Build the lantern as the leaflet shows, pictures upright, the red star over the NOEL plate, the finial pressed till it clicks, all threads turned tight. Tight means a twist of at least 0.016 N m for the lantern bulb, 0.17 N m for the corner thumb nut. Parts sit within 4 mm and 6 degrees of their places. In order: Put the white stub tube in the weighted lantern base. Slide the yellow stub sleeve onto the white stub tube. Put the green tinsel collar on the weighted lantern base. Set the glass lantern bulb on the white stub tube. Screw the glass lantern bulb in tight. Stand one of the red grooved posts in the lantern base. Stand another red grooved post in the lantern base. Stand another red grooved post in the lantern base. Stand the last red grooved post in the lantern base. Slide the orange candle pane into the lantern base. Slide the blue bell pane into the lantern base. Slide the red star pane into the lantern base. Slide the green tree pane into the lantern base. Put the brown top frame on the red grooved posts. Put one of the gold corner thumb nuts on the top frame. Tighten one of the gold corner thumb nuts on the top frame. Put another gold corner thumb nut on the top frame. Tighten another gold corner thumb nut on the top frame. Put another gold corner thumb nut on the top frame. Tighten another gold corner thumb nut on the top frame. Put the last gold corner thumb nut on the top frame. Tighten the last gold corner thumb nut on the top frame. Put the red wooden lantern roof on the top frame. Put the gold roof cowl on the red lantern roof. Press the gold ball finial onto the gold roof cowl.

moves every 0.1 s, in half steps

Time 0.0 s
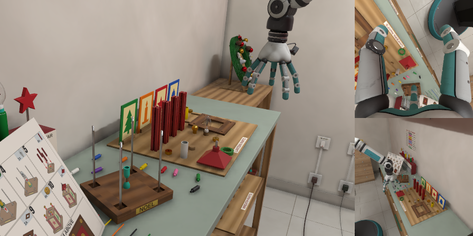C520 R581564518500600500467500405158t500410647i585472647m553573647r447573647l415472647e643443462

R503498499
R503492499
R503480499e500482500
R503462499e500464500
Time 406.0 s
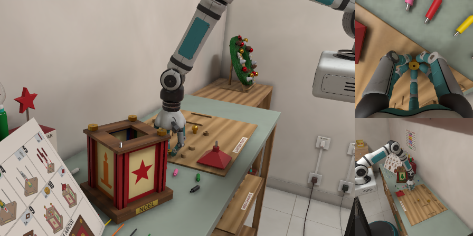C520 R502623514500600500428500570027t500479647i520494647m513517647r488518647l480493647e552472504

Rt500505500i495501500m497496500r503496500l504501500
Rt500504498i494502497m497496497r502497497l504502497
R503494499t500508495i488504493m492490492r507490493l512504493
R503472499t500511493i484505490m489485489r510486490l517506490
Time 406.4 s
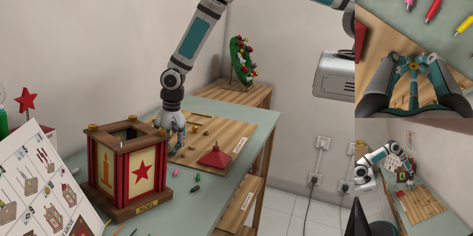C520 R502622514500600500428501570020t500482646i517494646m511514646r489514645l483495646e552471504

R500442496500492500500t500511494i484505490l517505490
R494416475500464500500t500512493i483505490m489485490r511486490l518506489
R488404451500434500500i483506489m488485489
R480400432500410500500t500513492i482506488m487484488r512485489l519506488
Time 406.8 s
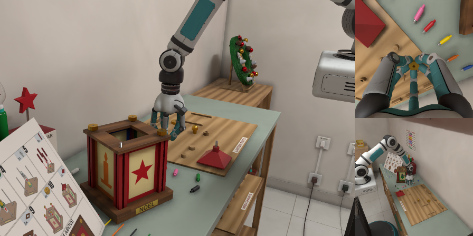C520 R500604506500600500409500542019t500482645i517495645m511514646r489514645l484495646e557460499

R478402424500396500500i481506488r512485488
R478402421500392500500
R478402421500392500500
R478408421500390500500
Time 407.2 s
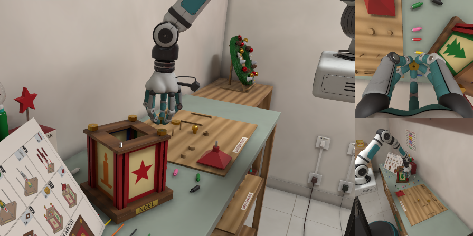C520 R495586491500600500404500473019t500483645i516495645m510514646r489514645l484495645e564448489

R478418421500390500500
R476430420500390500500
R476442420500390500500
R476456420500390500500
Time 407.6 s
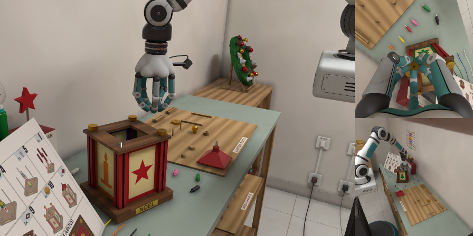C520 R488570472499600500463500407019t500483645i516495645m510514646r489514645l484495645e569444481

R478472421500390500500
R478484421500390500500
R478492421500390500500
R478492421500390500500
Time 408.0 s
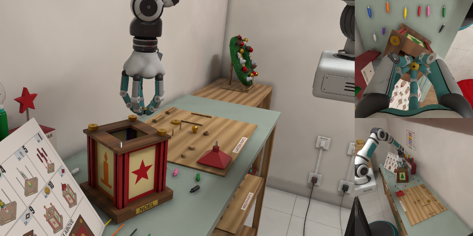C520 R483567455500600501542501409019t500483645i516495645m510514646r489514645l484495645e567447474

R478492421500390500500
R478488421500390500500
R478484421500390500500
R478480424499392502500t500513493i481505489m487484488r513486489
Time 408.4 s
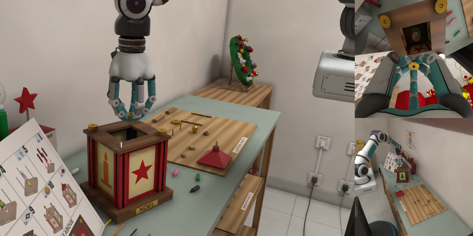C520 R477565438500600501595500469019t500483645i516495645m510514646r489514645l484495645e564453466

R480484429499400502500
R486502450500428500500
R494522471500460500500
R499520490497482501500
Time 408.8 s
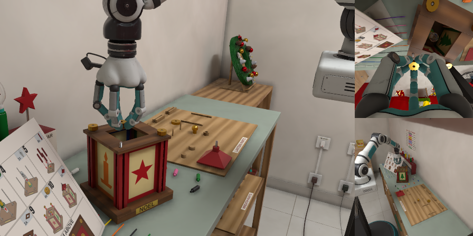C520 R474567428500600501599500514019t500482645i516494645m511514646r490514645l484495645e561460460

hold
hold
hold
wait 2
Rm486485488l519506488
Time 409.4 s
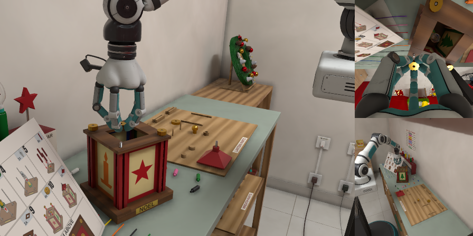C520 R474567428499600500599501515019t500482645i516494645m511514646r490514645l484495645e561460460

hold
hold
R504516500
R503532499
R503534499
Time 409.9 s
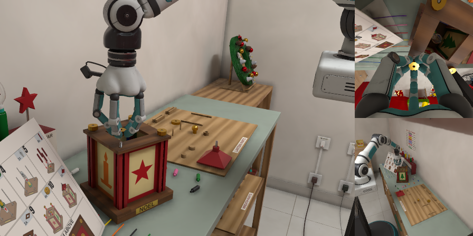C520 R474572427499600500599501515019t500482645i516494645m510514646r490514645l484495645e560462460

R502522501
R503512502
R503504502
R503504502
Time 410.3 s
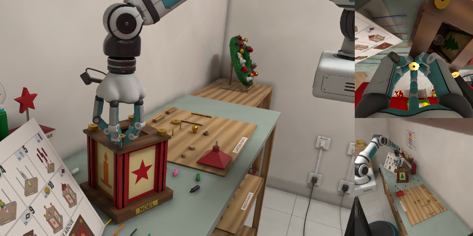C520 R474575428499600500599501515019t500482645i516494645m510514646r490514645l484495645e559464460

R503508502
hold
hold
hold
R503498499
